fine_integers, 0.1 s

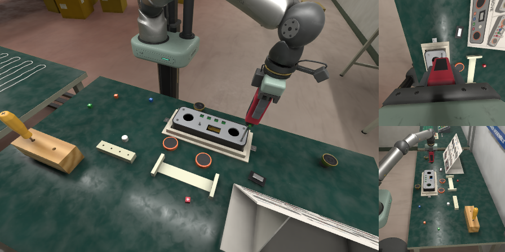R 466 568 213, 0 0 -100, 100 0 0, 42. Base. Camera 888 486 550, -63 -18 -76, -34 94 6
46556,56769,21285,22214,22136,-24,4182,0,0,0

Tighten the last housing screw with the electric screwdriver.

46559,56766,20688,22212,22131,-79,3195,2,-17,-1
